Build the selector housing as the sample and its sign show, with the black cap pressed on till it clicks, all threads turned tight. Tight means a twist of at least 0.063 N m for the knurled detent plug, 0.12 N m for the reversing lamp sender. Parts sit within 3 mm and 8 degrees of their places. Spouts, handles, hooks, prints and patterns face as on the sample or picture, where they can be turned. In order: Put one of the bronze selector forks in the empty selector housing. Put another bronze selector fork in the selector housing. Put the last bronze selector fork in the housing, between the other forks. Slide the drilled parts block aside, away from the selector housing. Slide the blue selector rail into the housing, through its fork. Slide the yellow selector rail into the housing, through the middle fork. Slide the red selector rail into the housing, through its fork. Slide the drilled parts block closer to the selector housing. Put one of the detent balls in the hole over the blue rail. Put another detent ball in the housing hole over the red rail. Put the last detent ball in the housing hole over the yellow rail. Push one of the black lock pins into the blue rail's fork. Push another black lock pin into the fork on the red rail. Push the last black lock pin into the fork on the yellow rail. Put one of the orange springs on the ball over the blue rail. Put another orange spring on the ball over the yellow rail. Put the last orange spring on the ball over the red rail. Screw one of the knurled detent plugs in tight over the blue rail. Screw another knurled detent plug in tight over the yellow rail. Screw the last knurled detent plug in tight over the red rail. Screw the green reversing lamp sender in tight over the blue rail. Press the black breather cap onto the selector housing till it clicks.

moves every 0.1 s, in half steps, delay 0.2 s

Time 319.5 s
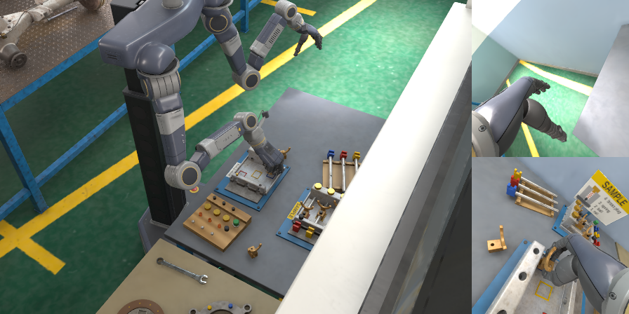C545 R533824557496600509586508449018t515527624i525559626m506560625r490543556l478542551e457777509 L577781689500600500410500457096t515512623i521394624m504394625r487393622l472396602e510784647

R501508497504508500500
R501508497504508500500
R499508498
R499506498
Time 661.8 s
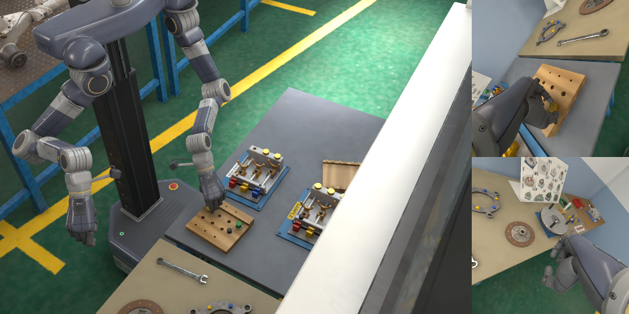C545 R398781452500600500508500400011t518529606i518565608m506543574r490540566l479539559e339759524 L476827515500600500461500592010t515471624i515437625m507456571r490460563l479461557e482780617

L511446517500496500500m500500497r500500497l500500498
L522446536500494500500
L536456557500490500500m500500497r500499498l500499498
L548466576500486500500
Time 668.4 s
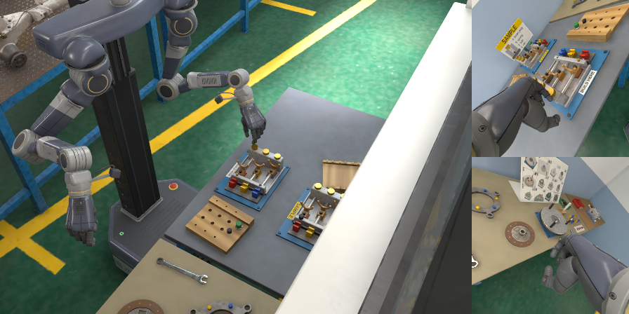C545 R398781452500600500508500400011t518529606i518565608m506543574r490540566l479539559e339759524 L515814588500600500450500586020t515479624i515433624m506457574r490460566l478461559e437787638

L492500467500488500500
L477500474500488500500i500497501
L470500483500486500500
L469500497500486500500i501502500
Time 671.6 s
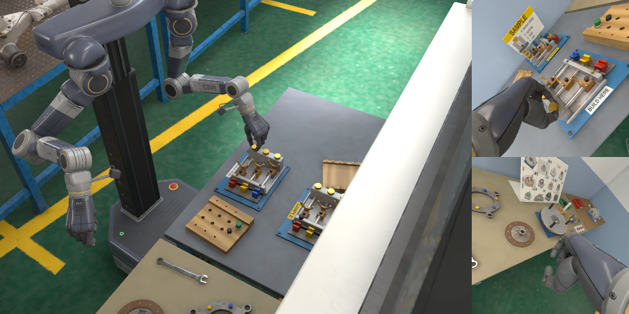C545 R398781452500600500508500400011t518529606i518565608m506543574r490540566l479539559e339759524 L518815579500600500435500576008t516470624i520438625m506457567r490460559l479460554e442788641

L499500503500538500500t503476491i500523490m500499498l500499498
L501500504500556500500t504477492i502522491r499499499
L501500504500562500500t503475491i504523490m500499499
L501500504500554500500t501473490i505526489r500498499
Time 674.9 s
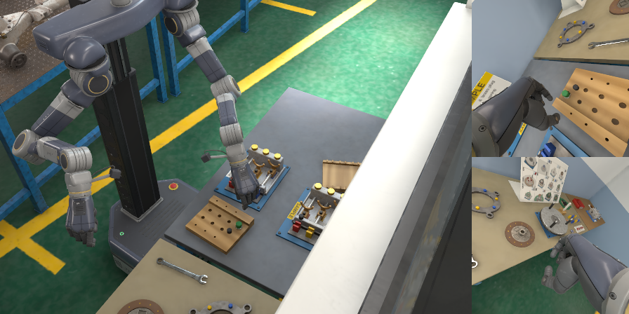C545 R398781452500600500508500400011t518529606i518565608m506543574r490540566l479539559e339759525 L504812505500600501462499592019t516477624i515430625m506456574r490460566l478461559e491772610

L497522482
L501514497
L501506502
L499502503
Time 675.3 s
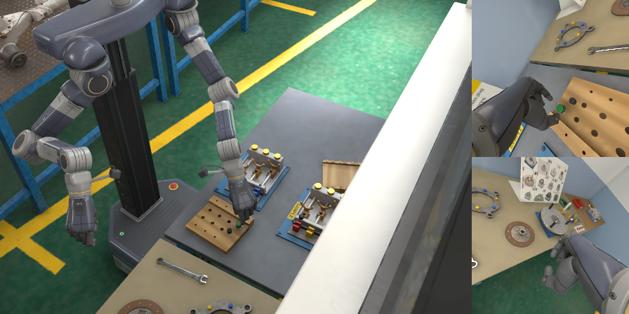C545 R398781452500600500508500400011t518529606i518565608m506543574r490540566l479539559e339759525 L502817496500600500462500592019t516477624i515430625m506456574r490460566l478461559e489766599

hold
hold
L501500504
L501500504
L499508503500498500500
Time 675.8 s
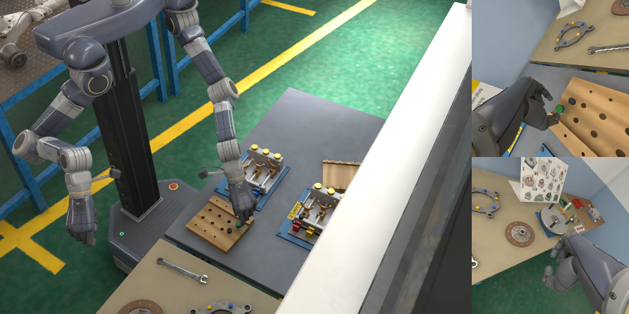C545 R398781452500600500508500400011t518529606i518565608m506543574r490540566l479539559e339759525 L502818496500600500462500592019t516477624i515430625m506456574r490460566l478461559e489766599

L498516501
L498522501
L498524501
L497522503
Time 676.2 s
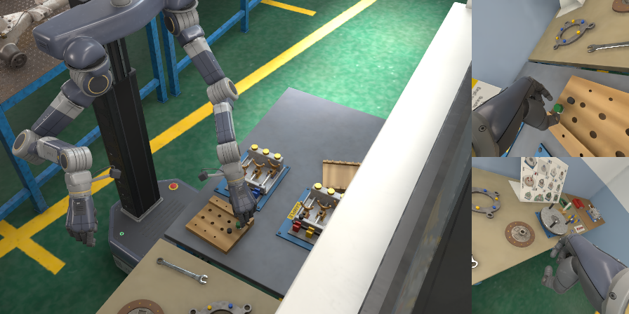C545 R398781452500600500508500400011t518529606i518565608m506543574r490540566l479539559e339759525 L502821496500600500461500592019t516477624i515430625m506456574r490460566l478461559e488767599

L499516503
L499508503
hold
hold
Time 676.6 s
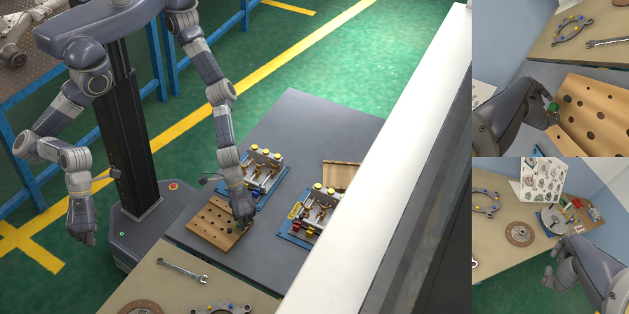C545 R398781452500600500508500400011t518529606i518565608m506543574r490540566l479539559e339759525 L502825496500600500461500592019t516477624i515430625m506456574r490460566l478461559e487767598

Lt500496500i500504500
Lt500495500i500505500
Li500505500
Lt499496500i500505500
Lt499496500i500505500
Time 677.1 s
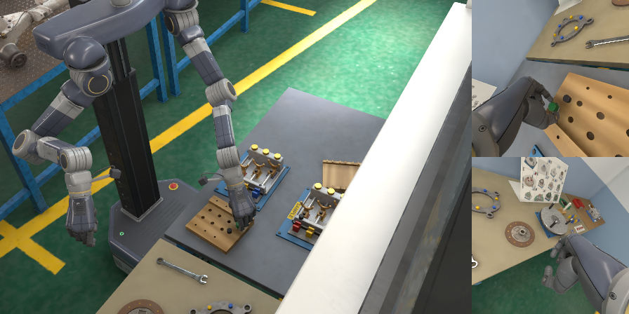C545 R398781452500600500508500400011t518529606i518565608m506543574r490540566l479539559e339759525 L502825496500600500461500592012t516472624i515434626m506456574r490460566l478461559e487767598

Lt499496500i500506500
Lt500499500i500502500
Lt501493498i501508498m500500498r500500499
Lt502486496i502513495m500500497r500500497l501500497
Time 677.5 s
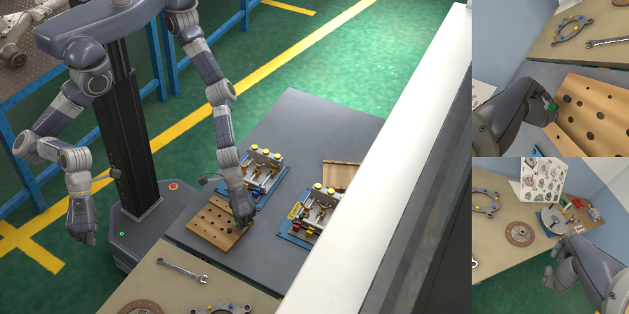C545 R398781452500600500508500400011t518529606i518565608m506543574r490540566l479539559e339759525 L502825496500600500461500592009t515470625i515438626m506456575r490460566l478461559e487767598

Lt502483494i503517493m500500497
L501496502i503516494m500500497r500500497
L501486502t502482494i503517494m500500497r500500497l501500498
L501474504m500500497l500500498
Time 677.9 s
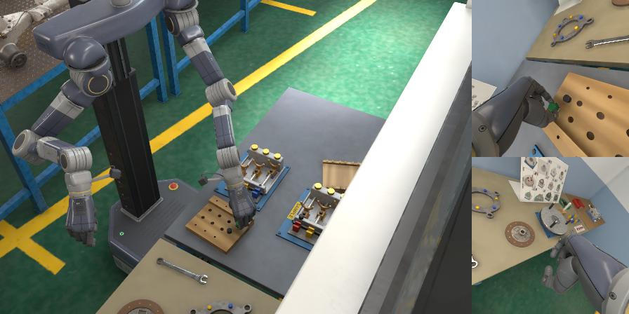C545 R398781452500600500508500400011t518529606i518565608m506543574r490540566l479539559e339759525 L502825496500600500461500592007t515469624i516439625m507456572r491460563l479461557e487767598

L505460513500494500500m500500497r500500497l500500498
L509454524500486500500m500500497l500500498
L516460541500476500500m500500497r499499497l500499498e511512528
L523470555500466500500
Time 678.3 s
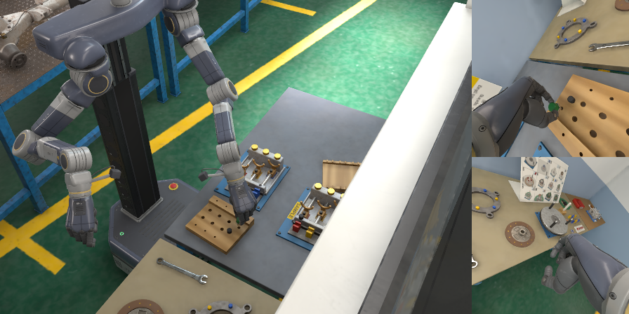C545 R398781452500600500508500400011t518529606i518565608m506543574r490540566l479539559e339759525 L502819497500600500458500591007t515469624i516439625m507456568r491460559l479461554e488767600

L527480560500464500500m500500497l500499498
L527488560500464500500
L527492560500462500500m500499498r500499499l500499499
L527494560500462500500
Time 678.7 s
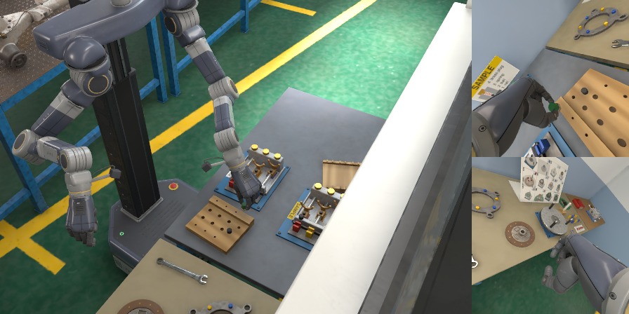C545 R398781452500600500508500400011t518529606i518565608m506543574r490540566l479539559e339759525 L508813508500600500437500578007t515469624i516439625m507456564r490459557l478459552e489771607

L527496560502464499500
L527496560502464499500r500498499
L527498560500464500500
L527502560500462500500
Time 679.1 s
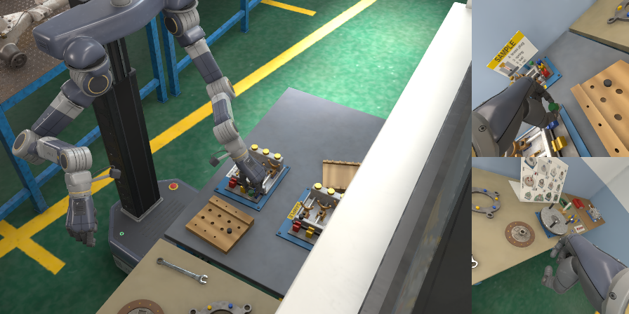C545 R398781452500600500508500400011t518529606i518565608m506543574r490540566l479539559e339759525 L514812521500600500418501557007t515469624i516439625m507455563r490458556l478459551e486776614

L527506560500462500500
L526508557502466499500e494508519
L518512542502476499500
L509514524500486500500
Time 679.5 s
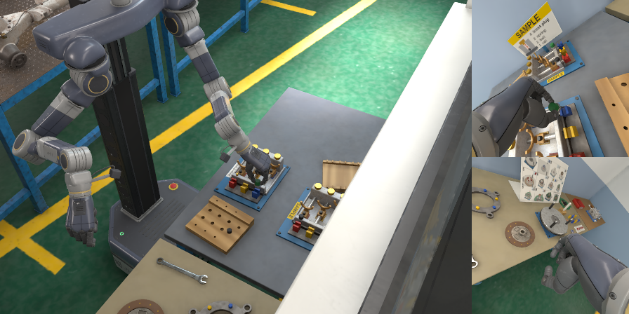C545 R398781452500600500508500400011t518529606i518565608m506543574r490540566l479539559e339759525 L520813534500600499405500532007t515469624i516439625m507455563r490457556l478459551e483780619

L505510513500492500500
L502504506
hold
L499500503
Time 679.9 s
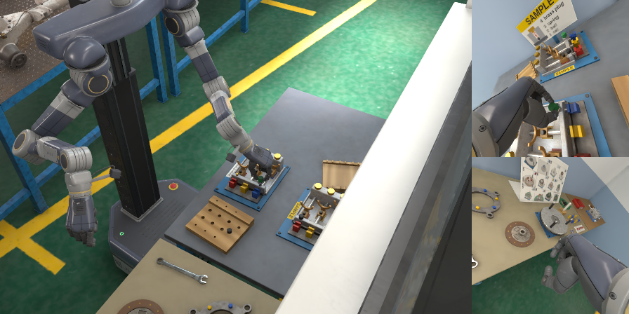C545 R398781452500600500508500400011t518529606i518565608m506543574r490540566l479539559e339759525 L522816539501600500402501522007t515469624i516439625m507455563r490457556l478459551e482781621

Lt503482494
hold
hold
L500504500
L500508500502500499500
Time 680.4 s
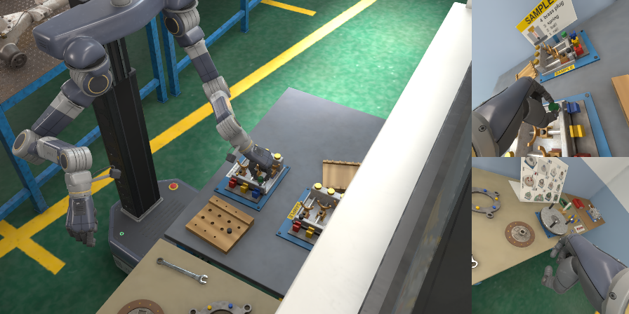C545 R398781452500600500508500400011t518529606i518565608m506543574r490540566l479539559e339759525 L522816539501600500403501522007t515469624i516439625m507455563r490457556l478459551e482781621

L498510501
L498508501
L499506503
L501504504500506500500
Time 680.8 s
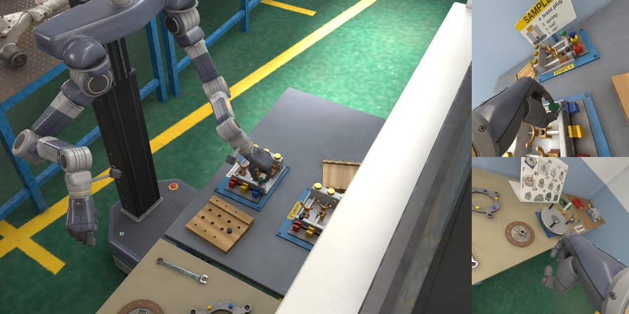C545 R398781452500600500508500400011t518529606i518565608m506543574r490540566l479539559e339759525 L522818538501600501403501522007t515469624i516439625m507455563r490457556l478459551e482781621

L501502504500532500500
L501502504501558502500
L501502504501572502500
L499502503500576500500
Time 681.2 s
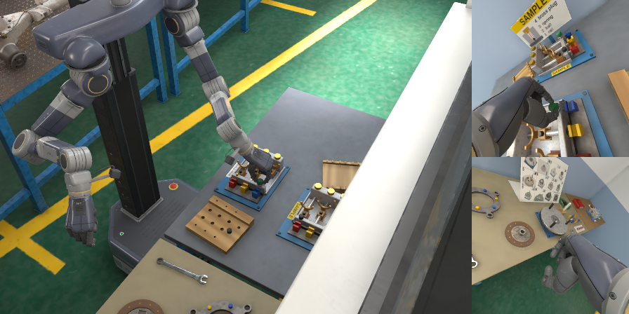C545 R397781452500600500508500400011t518529606i518565608m506543574r490540566l479539559e339759525 L522818538501600501405501532007t516469624i516439625m507455563r490457556l478459551e481781623

L499502503500574500500e510500533
L500502504500570500500
L501502504500544500500
hold
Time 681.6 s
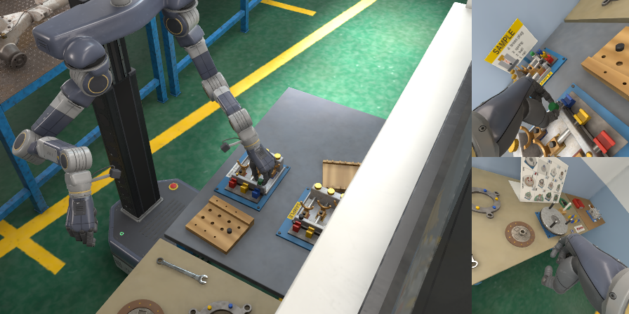C545 R398781452500600500508500400011t518529606i518565608m506543574r490540566l479539559e339759524 L522818538501600501435500576007t517469624i516439625m507455563r490457556l478459551e481783631

Lt499483495
hold
Lt499487496i502513496
L498498505499502503500t500495499i501504499
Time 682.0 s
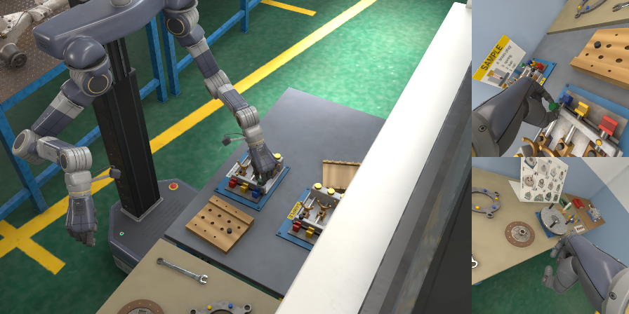C545 R398781452500600500508500400011t518529606i518565608m506543574r490540566l479539559e339759525 L522818538501600501451500587007t518469624i516439625m507455563r490457556l478459551e483782633

L497494508497502503500t500501500i500499500
L495496510t500502500i500499500
L492496512500498500500t500504500i500499499
L481498512500492500500t500505500i500499499
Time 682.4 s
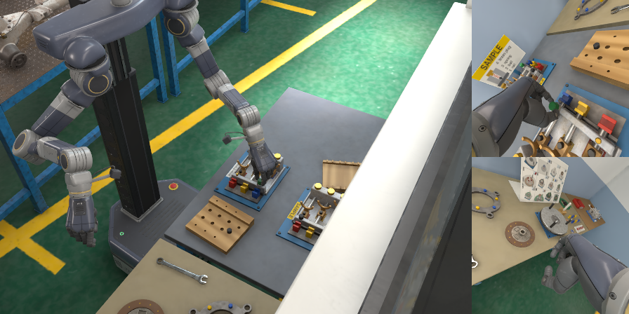C545 R398781452500600500508500400011t518529606i518565608m506543574r490540566l479539559e339759524 L522818539500600500452500588009t518469624i516436626m507455563r490457556l478459551e483782633

L472498511500488500500t499508500i500494499m500501505r500502504l500501501
L469498514500484500500t498507500i501496499m500500506r500501504l501502505
L472500521500484500500t498505500m500500506r500502507l500501504
L482500526500484500500t498502500i501504499m499500506r500500504l500501503
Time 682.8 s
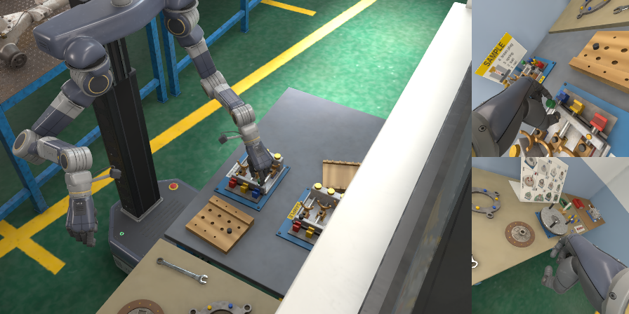C545 R398781452500600500508500400011t518529606i518565608m506543574r490540566l479539559e339759525 L518818540500600500446500584022t517476624i514424626m507456566r490458558l478459552e479784635

L494500528500482500500i500509499r500500503l500500502
L511500528500482500500i499513498m500501503r500500502
L524500525502482499500i498515498m500501502r500500502l501500502
L535502514502478499500i497512498r500500502
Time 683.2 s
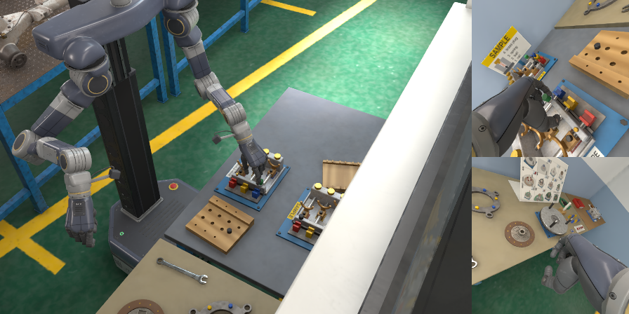C545 R397781451500600500508500400011t518529606i518565608m506543574r490540566l479539559e339759525 L514818543500600499437501578028t515479624i518418626m506456573r490459563l478460556e473786637

L540502504502476499500i496506499l500500502
L525502486500480500500i497496502r500501501
L510502475500482500500i497493502l500500501
L492500469500482500500i497490503
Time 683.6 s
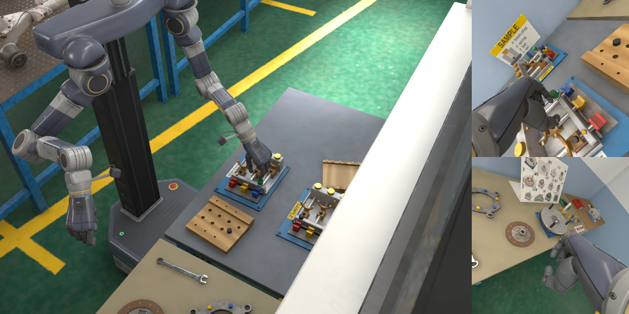C545 R398781452500600500508500400011t518529606i518565608m506543574r490540566l479539559e339759524 L519818545500600500427500569017t515479624i516438622m506457574r490459565l478461559e474786636

L481498471500484500500i498490502
L468500478500486500500i498493501
L467500491500484500500
L469500503500484500500i500503500
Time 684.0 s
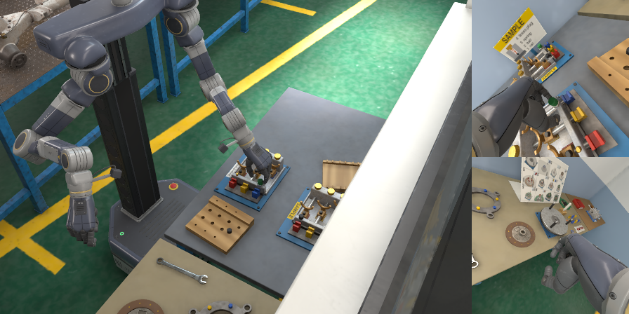C545 R398781452500600500508500400011t518529606i518565608m506543574r490540566l479539559e339759524 L519818540500600500419500558024t515479624i513423626m506457574r490460566l478461559e478784631

L476500515500484500500i501507500
L486500525500484500500i502512499
L494502528501482502500i501517499
L506502528501480502500i499523498
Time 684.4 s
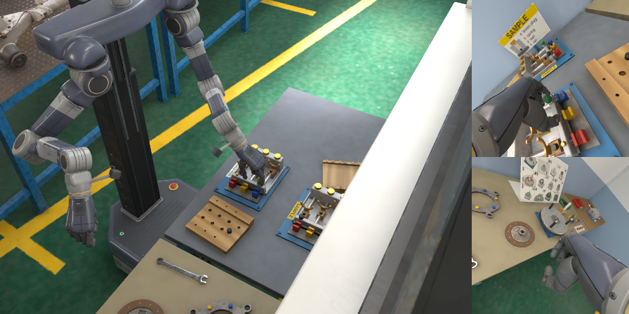C545 R398781451500600500508500400011t518529606i518565608m506543574r490540566l479539559e339759525 L514818540501600499413501549030t515479624i515412626m506457574r490460566l478461559e476784629

L514502527503480501500i499527498
L518504519503480501500i498531497
L513502500501482502500i501530496
L510500481500482500500i502519496
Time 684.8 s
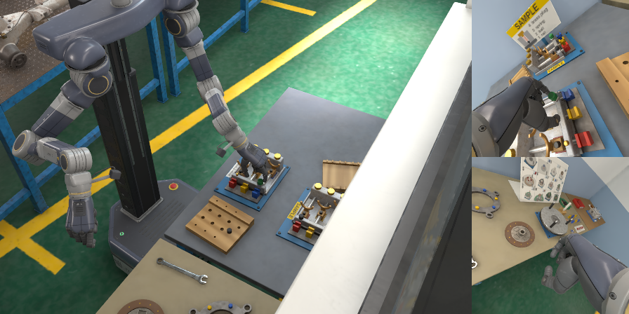C545 R398781452500600500508500400011t518529606i518565608m506543574r490540566l479539559e339759525 L517818543500600500407500537027t515479624i515419626m506457574r490460566l478461559e475785630

L506498472499482498500i501507498
L494498466499484498500i500501500
L481496460497488499500i499496501
L472496459496490500500i499493502e515486466
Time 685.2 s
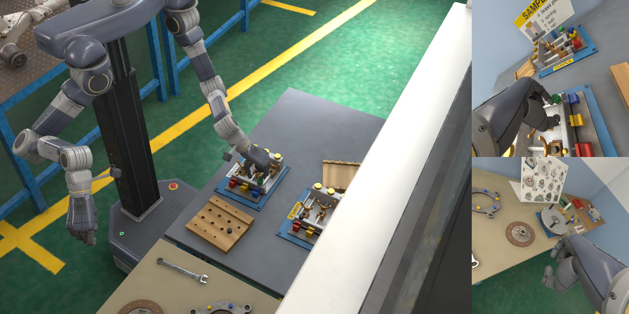C545 R398781452500600500508500400011t518529606i518565608m506543574r490540566l479539559e339759525 L519819542500600501403500523015t515479624i516442622m506457574r490460566l478461559e479783625

L466498461496490500500i499493501
L465498468496490500500i500495501
L469500475496492501500i500499500
L481500488496492501500
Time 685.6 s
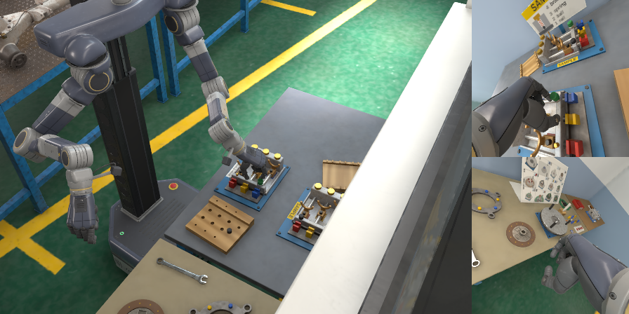C545 R398780453500600500508500400011t518529606i518565608m506543574r490540566l479539559e339759524 L515819541501600501400501507024t515479624i513423625m506457574r490460566l478461559e480781619

L490500497496492501500i502510500
L501500502498492501500i503513499
L511500500498490501500i503514499
L518500496498488501500i503512499
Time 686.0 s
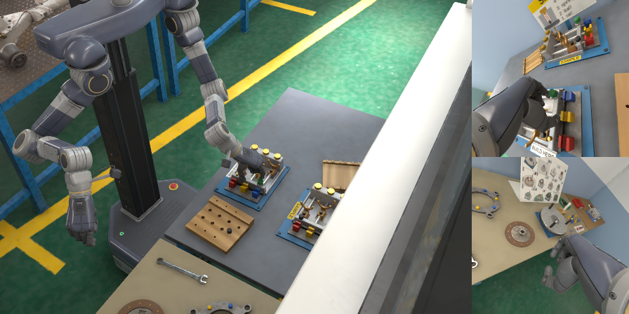C545 R398781452500600500508500400011t518529606i518565608m506543574r490540566l479539559e339759524 L514819541500600500400500498026t515479624i513421625m506457574r490460566l478461559e480781618

L522500490500488500500
L522500492500492500500i502505500
L524498495t500497500i501505500
L521500492498498501500t500496500i500499500
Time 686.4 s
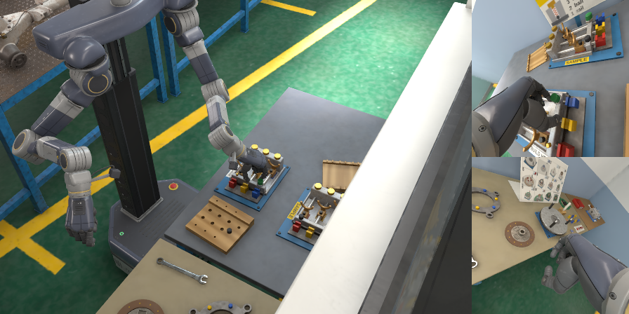C545 R397781452500600500508500400011t518529606i518565608m506543574r490540566l479539559e339759524 L518819541500600501401500487020t515479624i515432625m506457574r490460566l478461559e482779615

L516498485498500501500t500496500i499497500
L507498491500528500500t500496500
L500498500500552500500t500496500i500498500
L500498504497540499500t500496500i500498500
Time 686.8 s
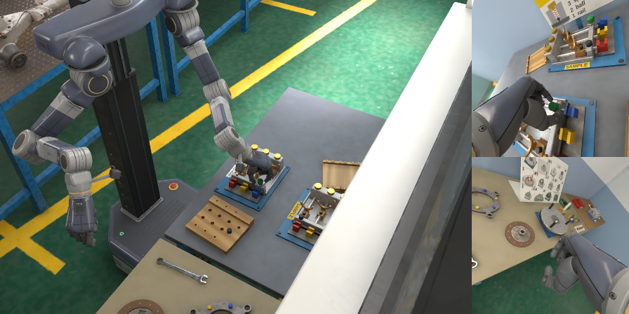C545 R398781452500600500508500400011t518529606i518565608m506543574r490540566l479539559e339759524 L522819538500600500401500489017t515476624i515432625m506457574r490460566l478461559e483777613

Lt500496500
L499500503500502500500t500496500i500498500
Lt500499500
Lt500493498i500508499m500500499r500500499
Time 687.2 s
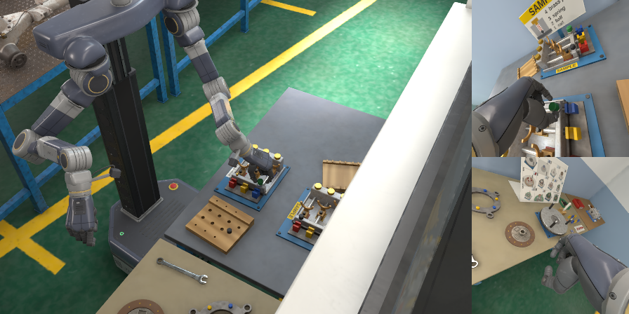C545 R398781452500600500508500400011t518529606i518565608m506543574r490540566l479539559e339759525 L522819538500600500401500512013t515471624i515429625m506457574r490460566l478461559e482780619

Lt502481493i502520495m500500497r500500497l501500498
Lt503469487i504530489m500500497
L503498501t504469486i504526489m500500497r500500497l501500497
L503498501500502500500t504468485i505527488m500500497r500500497
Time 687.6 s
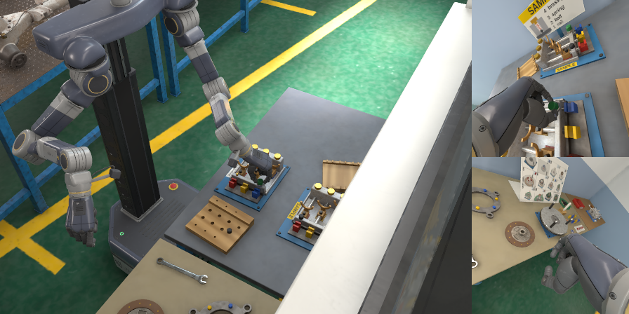C545 R398781452500600500508500400011t518529606i518565608m506543574r490540566l479539559e339759524 L521819538500600500401500512006t515467623i516437624m506457572r490460564l479461558e482780619

L503498501500532500500t504467485m500500497r500500497l500500498
L503498501498570501500m500500497r500500497l500500498
L503498501498590501500m500500497r500500497l500500498e495514562
L503498501499596498500
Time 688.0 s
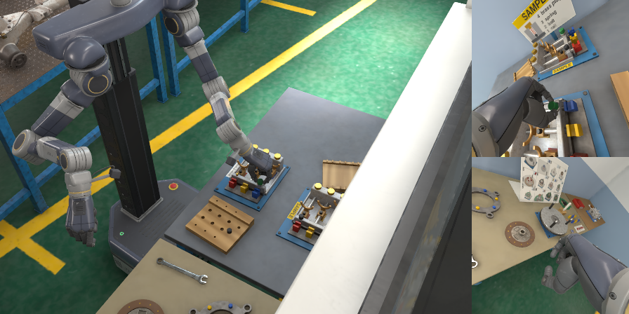C545 R398781452500600500508500400011t518529606i518565608m506543574r490540566l479539559e339759524 L521819538500600501404499529004t514467623i517438624m506457568r490460561l479460555e482781621

L503498501499596498500t505468485m500500497r500499498l500499498
L501498502498596501500
L501498502498596501500
L501500502498598501500t505468485i504528487m500499499r499499499l500499499
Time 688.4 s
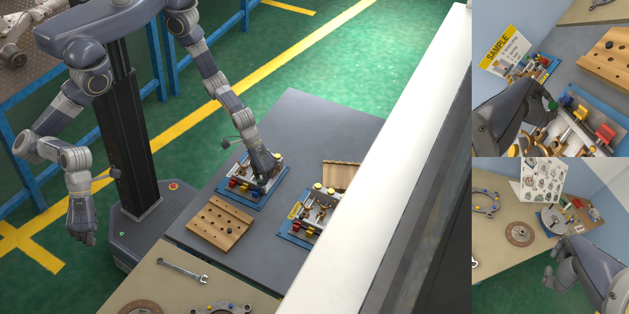C545 R398781452500600500508500400011t518529606i518565608m506543574r490540566l479539559e339759524 L522819539500600501446499584004t515466623i517438624m506457565r491460558l479460553e482783632

L501500502498596501500
L501500502498596501500
L499500503500596500500m500499499r500499499l500499499
L499500503500596500500
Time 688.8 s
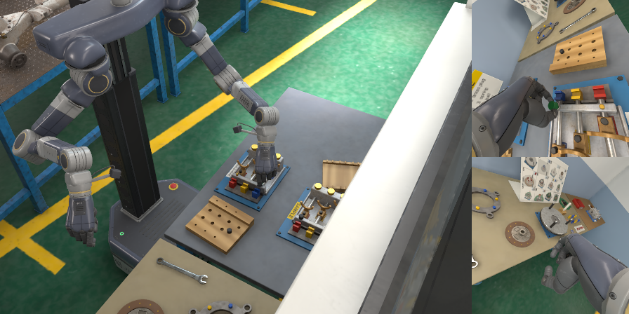C545 R398781452500600500508500400011t518529606i518565608m506543574r490540566l479539559e339759524 L522819538500600500515500599005t515466623i517437624m506456563r490459557l478459552e493777633

L499500503501596502500
L499498503501594502500
L499498503498562501500
L499498503498524501500
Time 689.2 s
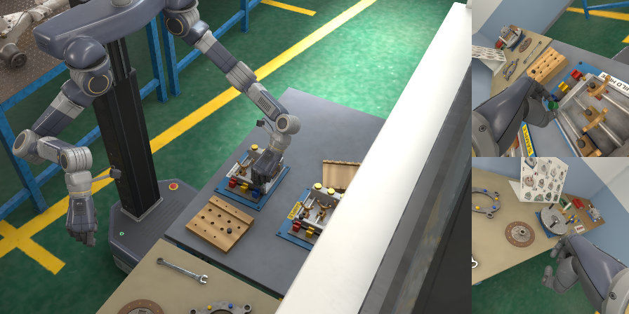C545 R398781452500600500508500400011t518529606i518565608m506543574r490540566l479539559e339759525 L522819538500600501577500564005t515466623i517437624m506455563r490458556l478458551e506764620

L498498505
hold
Lt504473488i503524490r500499500
L497496503t502488496i501511497
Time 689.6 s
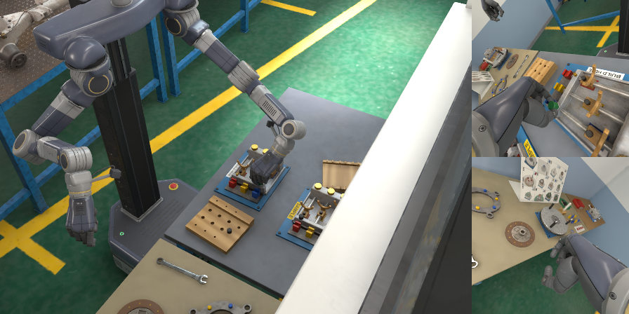C545 R398781452500600500508500400011t518529606i518565608m506543574r490540566l479539559e339759525 L522819538499600500588501548005t515466623i517437624m506455563r490458556l478458551e507758612

L496492501t500501500i501500500r500501500
Lt500502500i501498500r500501500
L499494503499498498500t501502500i501497500
L499498503499464498500t500502499i500496500e498524541
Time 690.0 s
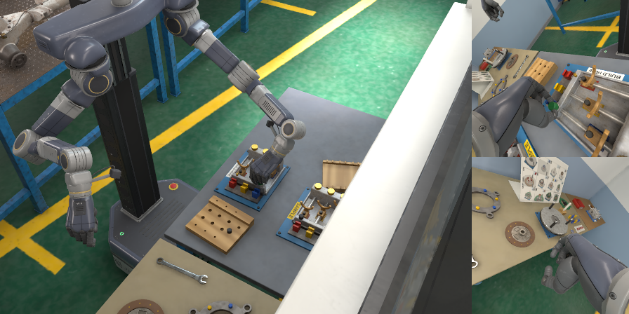C545 R398781452500600500508500400011t518529606i518565608m506543574r490540566l479539559e339759525 L522819538499600500588500548008t515469624i516436624m506455563r490458556l478458551e507758612

L499500503502422499500t500502499i500498500
L500500504500400500500i500501500
L500498504497392499500t501505500i500501500m500501503r500501502l500501501
L499498503498392501500t500505501i499499501m500501507r500501504l501503503
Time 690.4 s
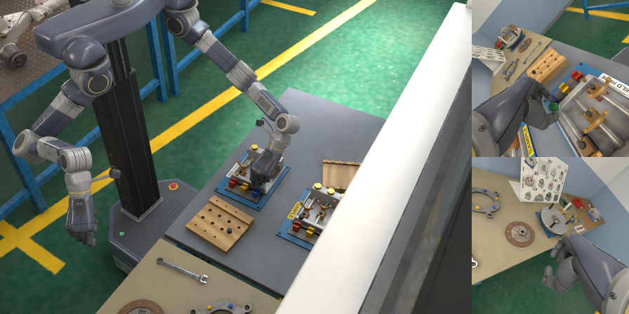C545 R398781452500600500508500400011t518529606i518565608m506543574r490540566l479539559e339759525 L521818538500600501564499577013t515472623i516433624m506455563r490458556l478458551e506763621

L497496499498394501500i499497501m500502507l501503504
L497496499500396500500i499497501m500500507r500501506l501501505
L498498501500398500500m500500502l500500504
L500498500499398498500m500500502r500500504l500501503e440528476
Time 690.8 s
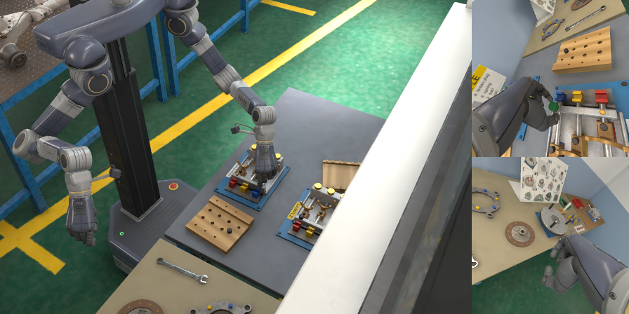C545 R398781452500600500508500400011t518529606i518565608m506543574r490540566l479539559e339759525 L521818538500600500488500599017t515477624i516432625m506457569r490459560l479461554e492777634

L500500500500396500500i500499500m500500502r500500502l500500502e438522455
L499502503502394499500r500500502l500500502
L497502503502392499500m500499502
L501500502502390499500
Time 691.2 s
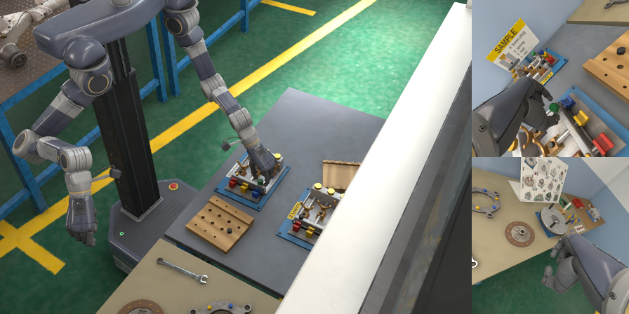C545 R398781452500600500508500400011t518529606i518565608m506543574r490540566l479539559e339759525 L521818538499600499422500563019t515477624i515430626m506457573r490460565l478461558e479784630

L501500502502390499500m500500501
L499498503502390499500t500496500i499505500
L498498501503390501500
L496498501503406501500i500506500
